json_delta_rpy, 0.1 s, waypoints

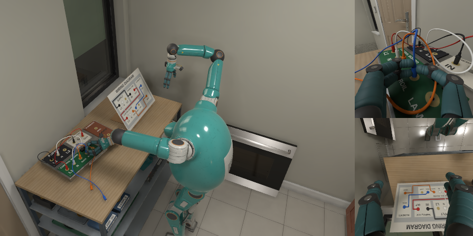R 318 -355 329, 0 0 -100, 0 100 0, 126, tips 0 -75 146, 12 74 147, -12 74 147. L 621 235 67, 65 75 -13, 75 -66 -5, 4, tips 0 12 130, 12 -8 130, -12 -9 132. Base. Camera -281 1179 1386, 25 -72 -64, -92 -38 7

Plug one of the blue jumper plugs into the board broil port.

{"right": {"position": {"x": 0.2, "y": 0.5, "z": 0.8}, "rotation": {"roll": 0.0, "pitch": 0.0, "yaw": -0.1}}, "left": {"position": {"x": -3.7, "y": -1.5, "z": -18.0}, "rotation": {"roll": -0.8, "pitch": 1.4, "yaw": -0.2}, "grip": 0.00, "thumb": {"thumb_x": 0.0, "thumb_y": -18.5, "thumb_z": -13.5}, "index": {"index_x": 0.0, "index_y": 13.5, "index_z": -8.5}, "middle": {"middle_x": 0.0, "middle_y": 17.5, "middle_z": -10.5}}, "base": {"forward": 0.1, "left": -0.5, "turn_left": 0.0}}
